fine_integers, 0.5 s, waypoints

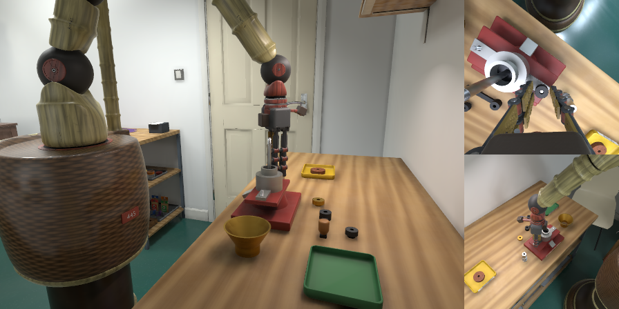R 519 269 106, 0 0 -100, -67 75 0, 34. Base. Camera 755 -520 346, -42 88 -23, 91 42 -3
51893,26925,10619,-11202,29331,10,3419,0,0,0

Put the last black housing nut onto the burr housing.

52076,26725,14511,-11526,29199,-10,3447,-17,14,3
